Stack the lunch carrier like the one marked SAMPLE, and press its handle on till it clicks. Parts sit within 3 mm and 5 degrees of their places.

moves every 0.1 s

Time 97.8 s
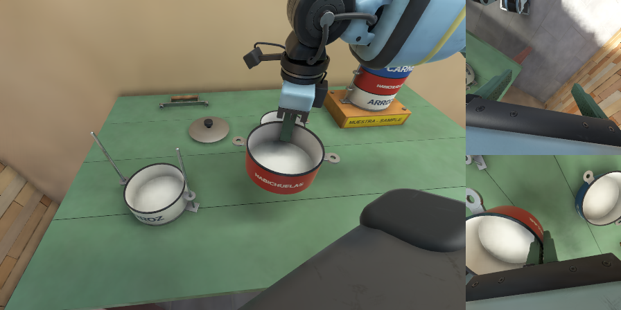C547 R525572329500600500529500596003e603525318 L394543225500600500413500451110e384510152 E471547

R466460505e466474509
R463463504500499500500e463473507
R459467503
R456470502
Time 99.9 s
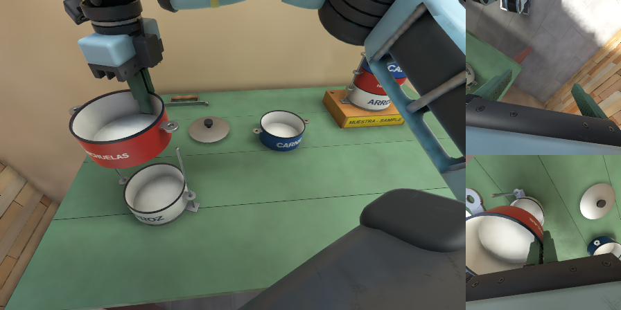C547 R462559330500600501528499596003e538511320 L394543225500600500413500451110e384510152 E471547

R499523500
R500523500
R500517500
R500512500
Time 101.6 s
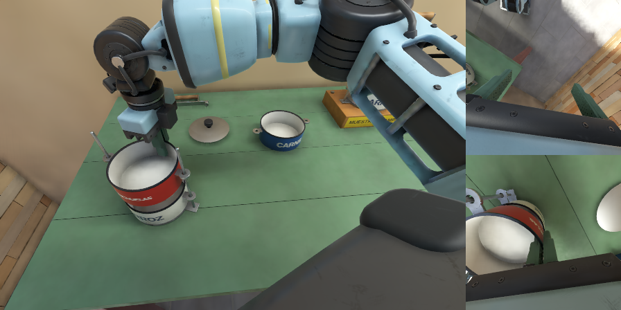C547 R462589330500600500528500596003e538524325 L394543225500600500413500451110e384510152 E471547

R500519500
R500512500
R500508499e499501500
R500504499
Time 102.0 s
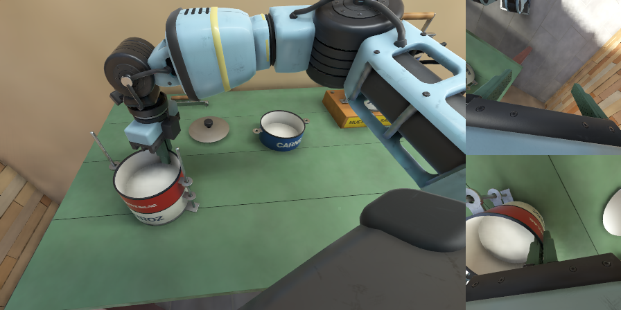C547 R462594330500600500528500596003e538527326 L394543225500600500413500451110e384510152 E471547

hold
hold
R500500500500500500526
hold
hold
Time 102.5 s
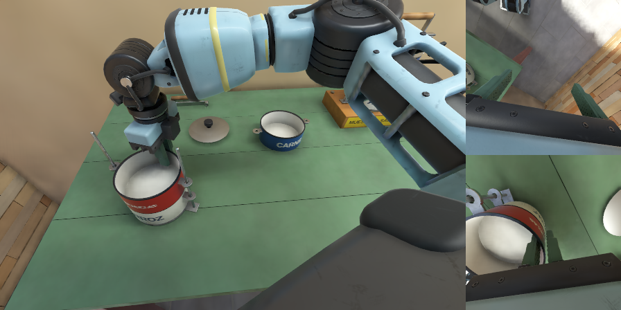C547 R462594330500600500528500596021e538527326 L394543225500600500413500451110e384510152 E471547

hold
hold
hold
R500494500
R500487500
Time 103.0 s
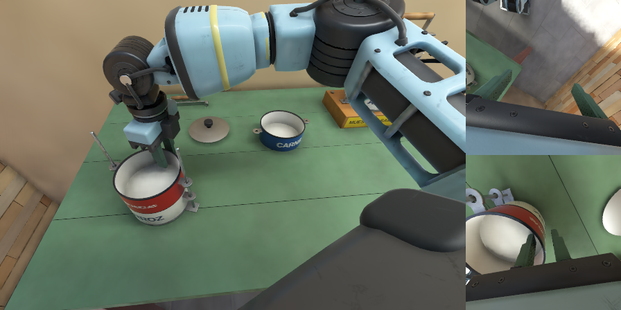C547 R462592330500600500528500596029e538527325 L394543225500600500413500451110e384510152 E471547

R500477500
R501470500
R502472502500499500500
R506480506500497500500
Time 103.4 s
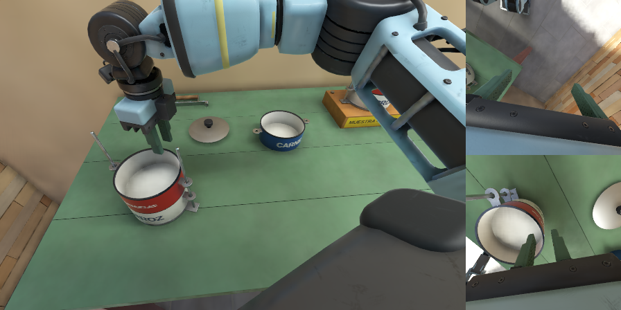C547 R463581331500600500527500596029e539522325 L394543225500600500413500451110e384510153 E471547

R516489514500495500500
R526495523500494500515
R534501529500492499500
R539504533500490499500e532502506
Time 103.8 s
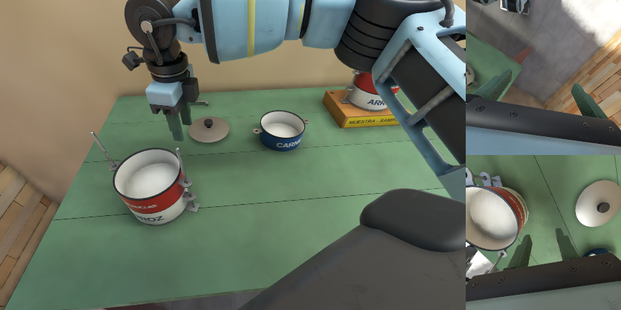C547 R475580341500600500516500599044e548522327 L394543225500600500413501451110e384510152 E471547

R542506534500490500500
R542506534500490500500
R542508534500490500500
R542509534500490500500
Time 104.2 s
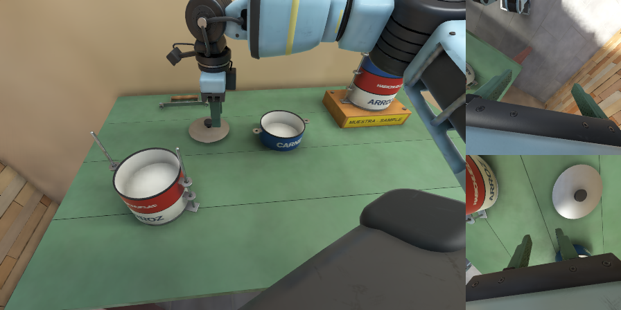C547 R493583356500600500501500600044e564525329 L394543225500600500413501451110e384510152 E471547

R541509532500490500500
R542509532500490499500
R542509532500490499500e523506498
R542510532500490500500e521506498
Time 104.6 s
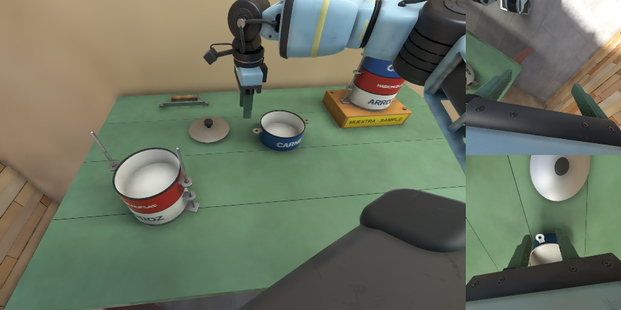C547 R512586369501600500486500599044e575528329 L395543225500600500413501451110e384510152 E471547

R542511533501490500500e519507498
R541512532501491500500
R537512528500492500500
R532512524500494500500
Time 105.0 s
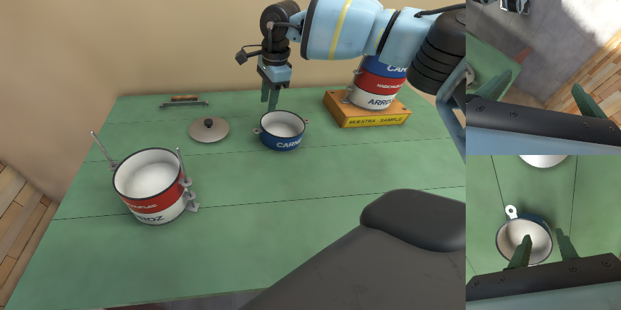C547 R529592382500600499473501596044e582532328 L395542225500600500413500451110e384510152 E471547

R522510516
R512507509
R505505504
hold
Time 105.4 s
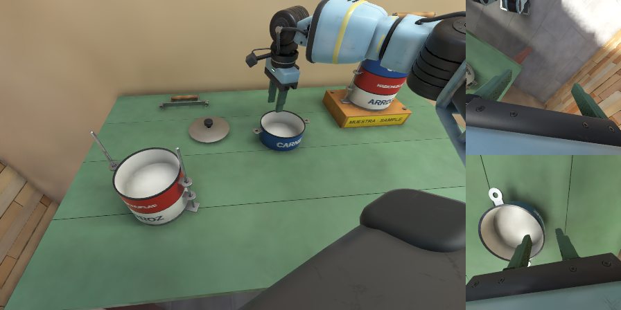C547 R534595386500600500472500596044e584535328 L395543225500600500413500451110e384510152 E471547

hold
hold
R499506500500499499500
R499513500
R500523500
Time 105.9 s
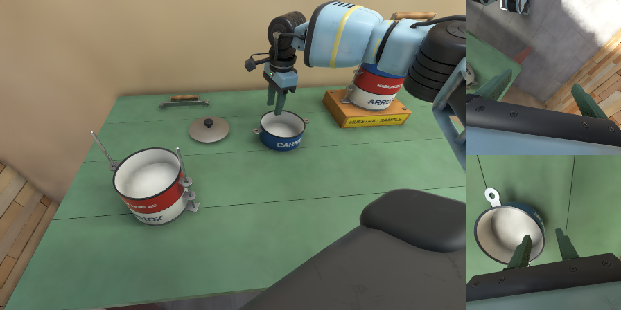C547 R533598386501600500471500596044e583536328 L395543225500600500413500451110e384510152 E471547

R501529500
R500526500
R500518500
R499508500
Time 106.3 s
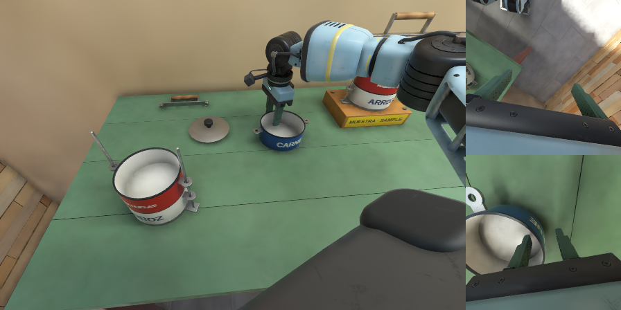C547 R533608386501600500471501596044e582540328 L395543225500600500413500451110e384510152 E471547

R500502500
hold
R500500500500500501460
R500500500500500500460
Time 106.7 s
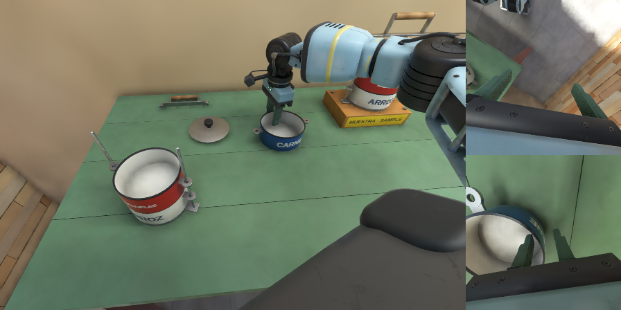C547 R533608386501600500471500596029e583540328 L395543225500600500413500451110e384510152 E471547

R500500499500500500464
hold
hold
hold
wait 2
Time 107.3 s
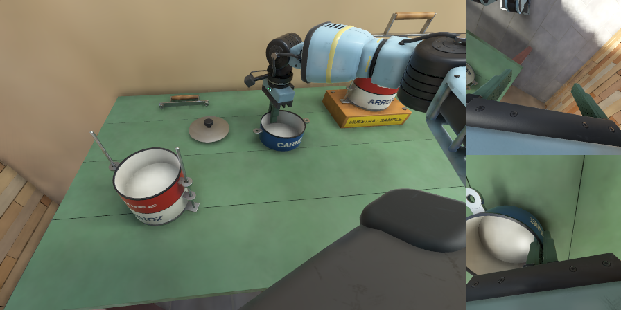C547 R533608385501600500471500596004e583540328 L395543225500600500413500451110e384510152 E471547

R500494501
R500487500
R498482499
R493481497e496488500
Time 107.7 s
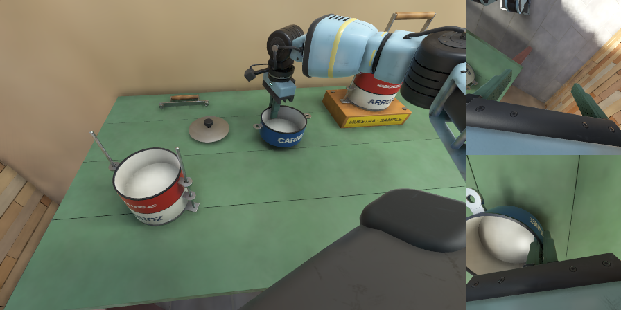C547 R533603385501600500471500596004e583539328 L395543225500600500413500451110e384510152 E471547

R482480493
R471478489
R462477484499503499500
R456475481500507500500
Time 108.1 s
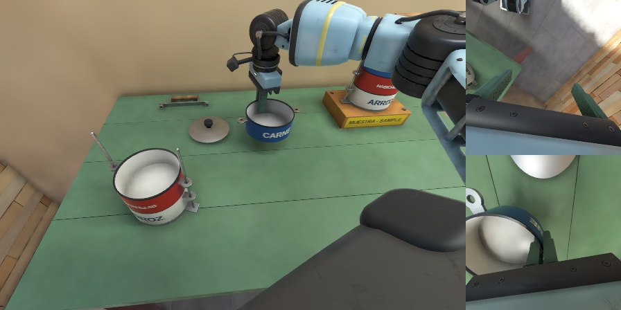C547 R519594380501600500474500597004e577534329 L394543225500600500413500451110e384511152 E471547

R455475479500509500500
R456474479499510500500
R456475477499511500500
R456475476500512500500e470485498
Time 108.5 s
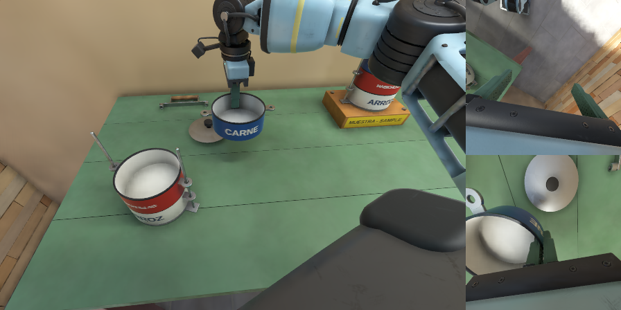C547 R500583371501600500490500600004e566529329 L394543225500600500413500451110e384510152 E471547

R457475475500511500500e470484496
R459475474499511500500e469485495
R460474472499511500500e469484493
R461475471500511500500
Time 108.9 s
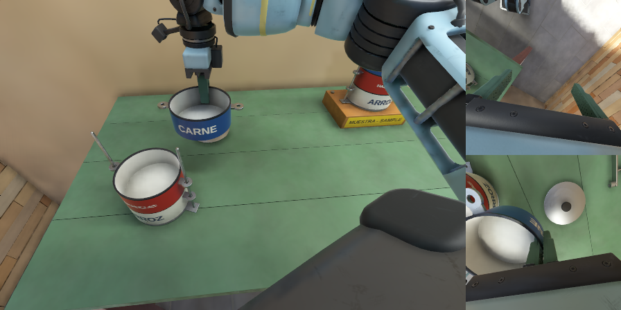C547 R482572360501600500508500600004e553522327 L394543225500600500413500451110e384510152 E471547

R462474468500511500500
R465474467500511500500
R467474464500511500500
R471475461499509500500
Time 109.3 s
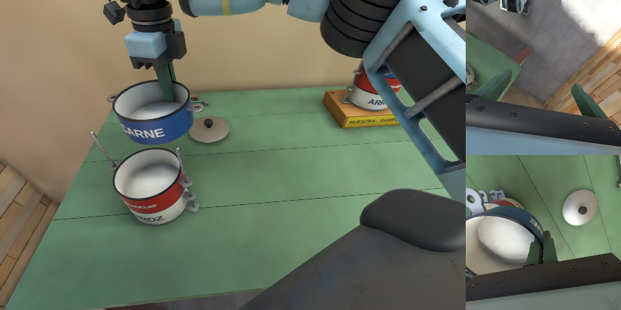C547 R467561345501600501524499597004e540515323 L395543225500600500413500451110e384510152 E471547

R479478461
R487483463
R495492473
R500499484
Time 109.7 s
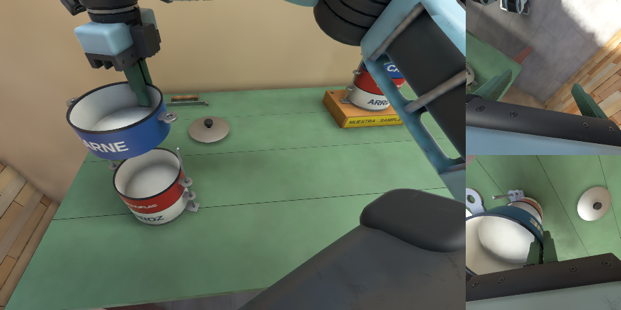C547 R462556331501600501526499597004e536510319 L395543225500600500413500451110e384510153 E471547

R501502494
hold
hold
hold
R500504499500501501500
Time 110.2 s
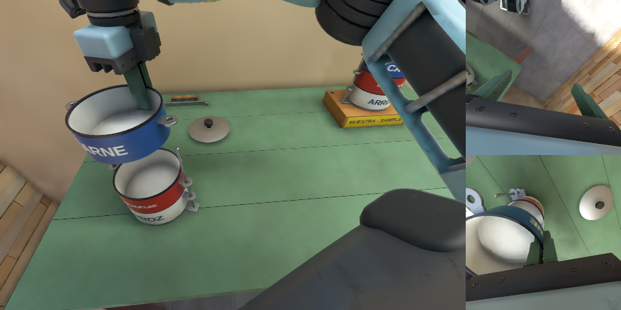C547 R462556331501600500526500597004e537510319 L395543225500600500413500451110e384510152 E471547

R500510499e502502502
R500518500e502505503
R500523500e501507504
R500522500
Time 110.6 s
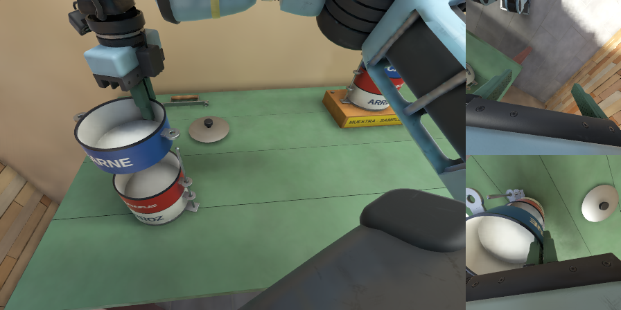C547 R462563330500600501527499596004e538512321 L395543225500600500413500451110e384510152 E471547

R500517500
R500512500
R500509500
R500507500
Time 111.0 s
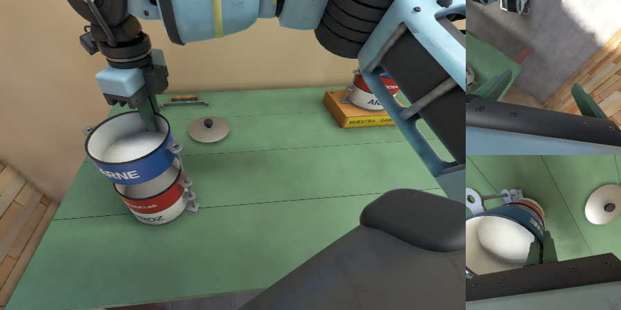C547 R462570330500600501527499596004e538515322 L394543225500600500413500451110e384510152 E471547

R500505500
hold
hold
hold
R501505499
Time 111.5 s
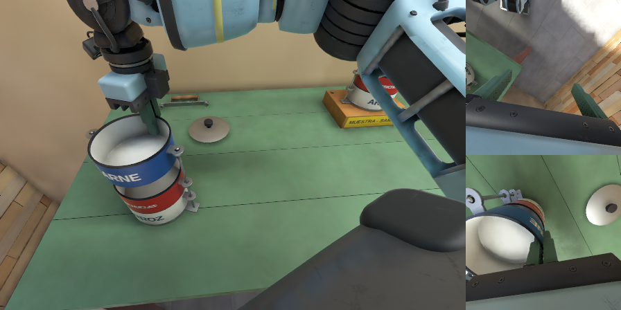C547 R462571331500600501527499596004e538516322 L394543225500600500413500451110e384510152 E471547

R501511499
R500517500
R500519500
R500516500
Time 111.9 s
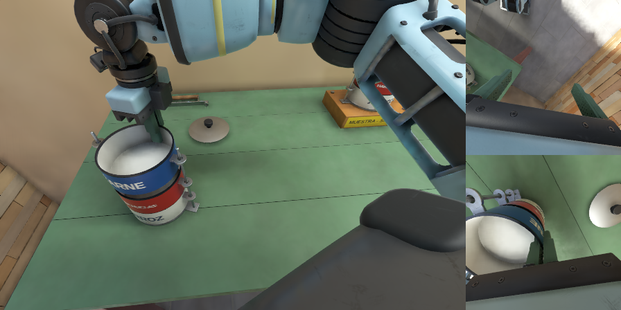C547 R462578330500600501527499596004e538519323 L394543225500600500413500451110e384510152 E471547

R500510500499500500500
R500504500
hold
hold
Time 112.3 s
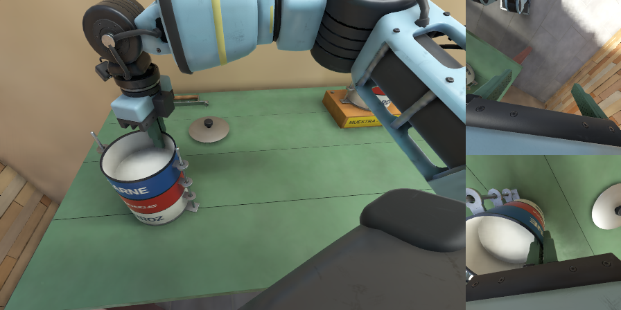C547 R462581331500600500527500596004e538521324 L394543225500600500413500451110e384510152 E471547

R500500499500500500526
hold
hold
hold
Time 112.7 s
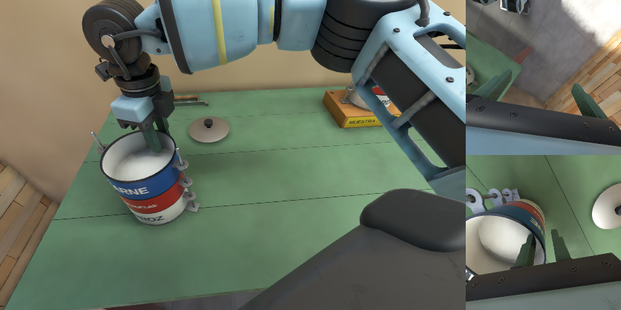C547 R462581330500600500527500596030e538521324 L394543225500600500413500451110e384510152 E471547

hold
hold
R500494500
R500486500
R500476500
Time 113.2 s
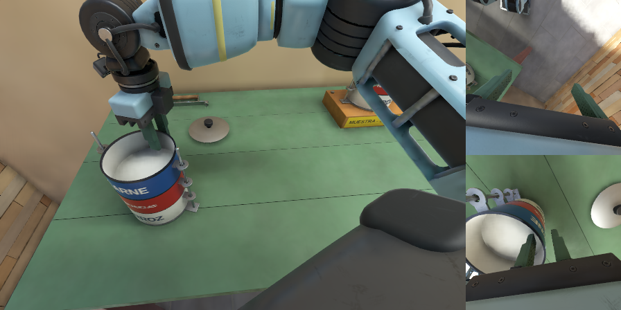C547 R462578330500600500527500596030e538519323 L394543225500600500413500451110e384510152 E471547

R500469500
R503472502
R509480506
R522492514500501500500
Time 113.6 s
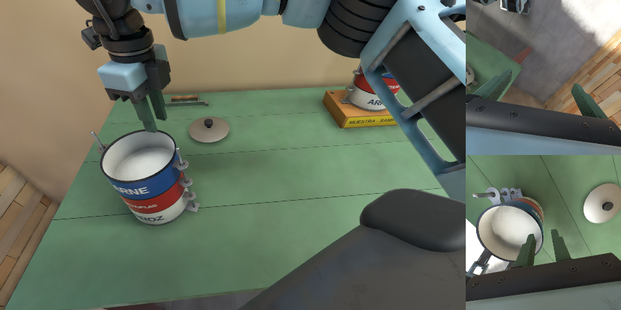C547 R464567332500600500527500596030e540515322 L394543225500600500413500451110e384510153 E471547

R534501520500502500500e532498507
R543512522500502500500
R545520519500502500500
R544527517500503499500
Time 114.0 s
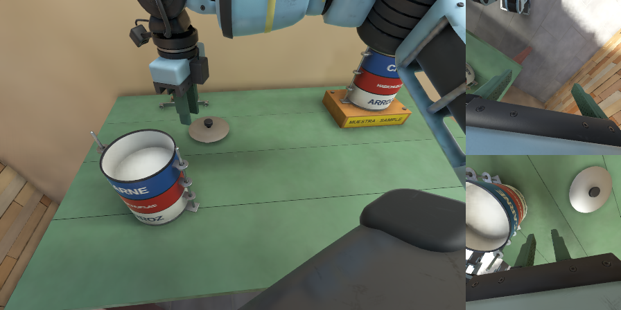C547 R480571340500600500529500596030e556516326 L394543225500600500413501451110e384510152 E471547

R542531514500503500500
R537532510500502500500
R531530506
R522522503
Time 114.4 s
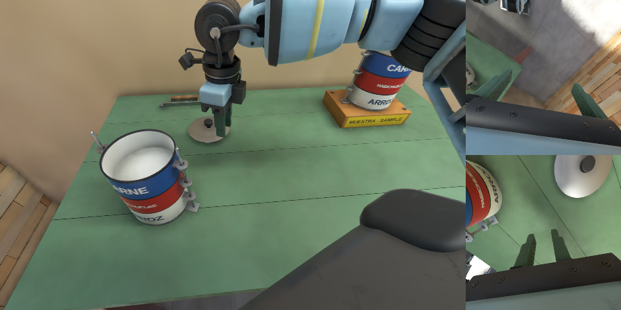C547 R497584344500600500532500595030e572523328 L394543225500600500413501451110e384510152 E471547

R513514502e513503499
R506506501
R501501500
hold
hold
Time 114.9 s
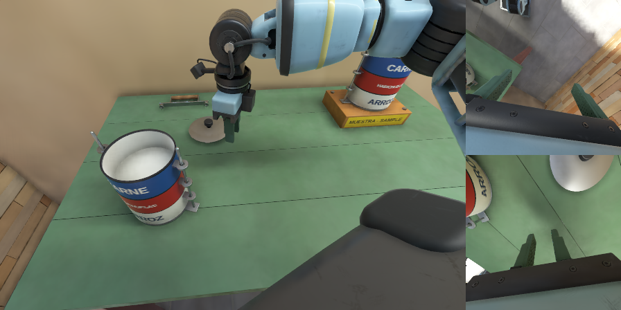C547 R500588345500600500532500595030e575524328 L395543225500600500413500451110e384510152 E471547

B504501505
B516504518
B531508536
B543512550
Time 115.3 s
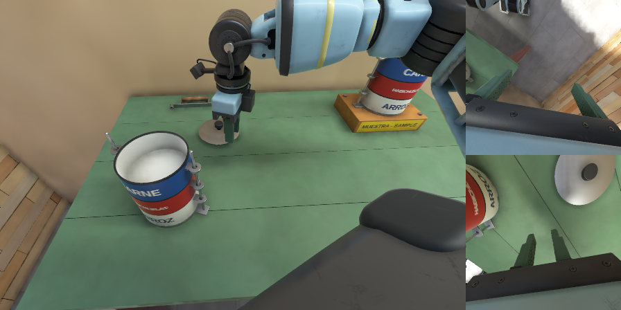C547 R500587345500600501532499595030e574525329 L394542225500600501413500451110e383511153 E471547

B549513556
B546513552
B536510541
B521506525
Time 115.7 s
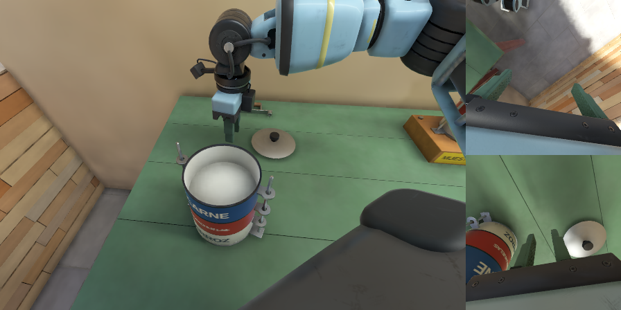C547 R500588344501600500532500595030e575524327 L395543225501600500413501451110e384510152 E471547

hold
hold
hold
hold
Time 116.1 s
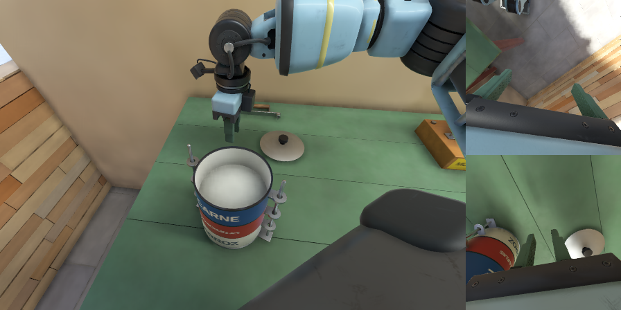C547 R500588345500600500532500595030e574524328 L394542225500600500413500451110e383510153 E471547

hold
hold
hold
R505501502500500500504
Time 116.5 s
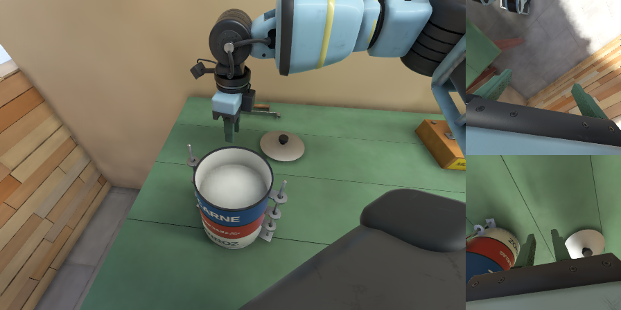C547 R500588345500600500532500595030e575524328 L394543225500600500413500451110e384510152 E471547

R510503504500500500512
R520505508500502500500
R529505512500504500509
R538505516500505500500
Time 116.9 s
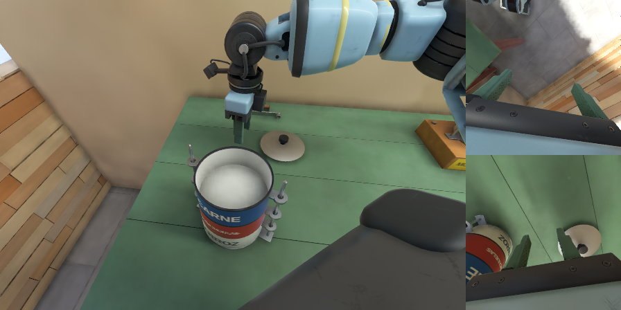C547 R508589348500600500535499594051e582526327 L395543225500600500413501451110e384510152 E471547

R543504518500505500505
R546504519500506500500e534504489
R545505519500506500500
R540506517500506500500
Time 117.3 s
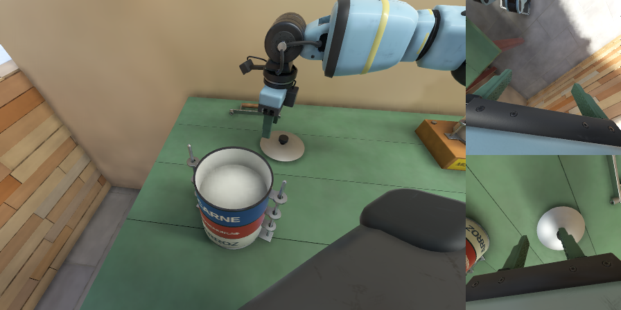C547 R527591356500600500543500590056e596529322 L394543225500600500413501451110e384510152 E471547

R533507514500505499500
R522507509500503499500
R511507505500502500500
R504505502
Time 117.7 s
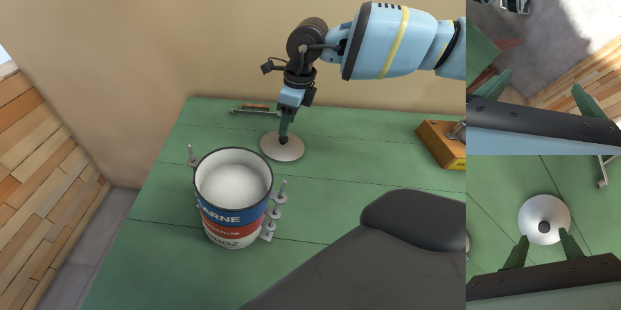C547 R538595360500600500548500588056e603532320 L394543225500600500413501451110e384510152 E471547

hold
hold
hold
R500506500
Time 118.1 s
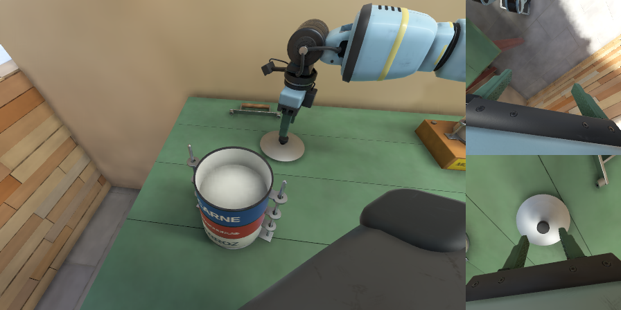C547 R538595360500600500548500588056e603532320 L394543225500600500413500451110e384510152 E471547

R500513499
R500523499
R500529500
R500526500
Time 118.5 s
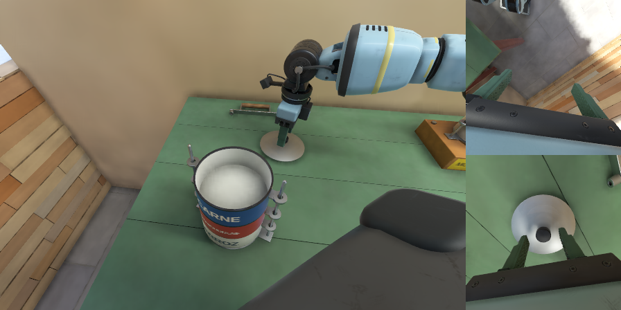C547 R538606360501600500548500588056e602535320 L394543225500600500413500451110e384510152 E471547

R500517500
R500508500
hold
hold
R500500500500500499460
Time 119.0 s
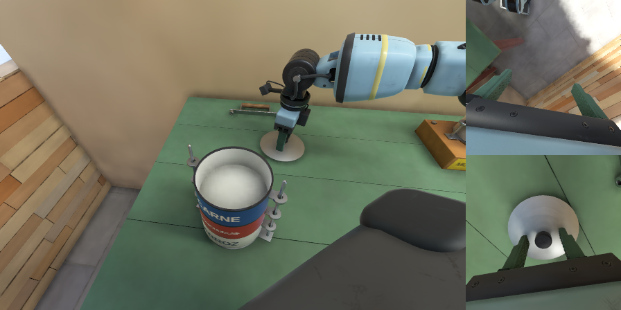C547 R538609360500600500548500588056e602537321 L394543225500600500413500451110e384510152 E471547

R500500500500500499460
R500500500500500500460
R500500500500500500466
hold
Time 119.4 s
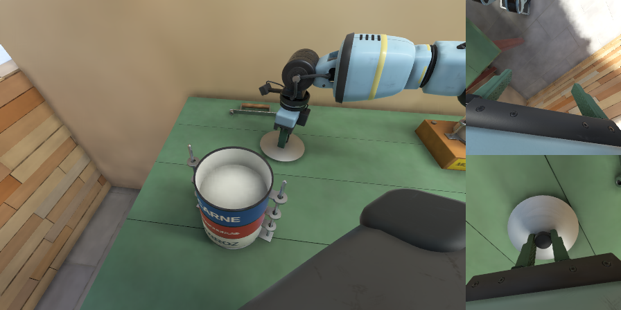C547 R538609360501600500548499588027e602537321 L394543225500600500413500451110e384510152 E471547

hold
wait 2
R500495500e500495499
R500488500e502493498
R499479499500496500500e502493498
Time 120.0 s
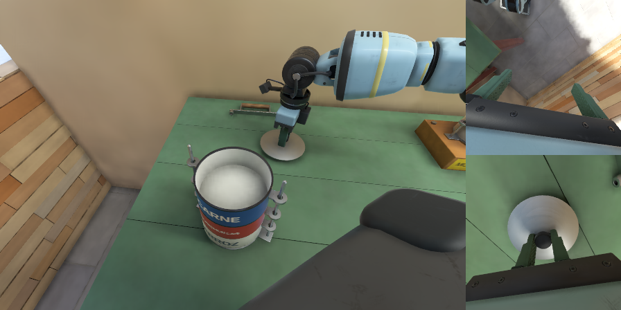C547 R538607360501600500548499588027e602536321 L394543225500600500413500451110e384510152 E471547

R498471496500492500500e503491497
R494463491500485500500e502488497
R491458486500478500500e501486497
R487457480500475500500e498484498
